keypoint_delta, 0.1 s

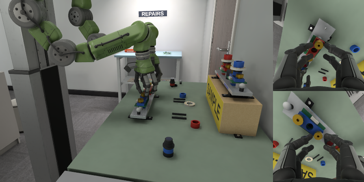R 41 275 797, 11 99 6, -51 0 86, 30, tips 18 -23 147, 18 23 147, -18 22 147, -18 -22 147. L 68 277 936, 3 99 -11, 96 0 28, 29, tips 19 22 147, 18 -22 147, -18 -23 146, -18 22 146. Base. Camera 366, -1 33 95, 100 2 0

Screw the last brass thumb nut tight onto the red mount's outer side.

R499501501510499526467499495i500500500m500499500r500500500 L504499500497502532516501484t500500500i500500500m500500500r500500500 B500500500
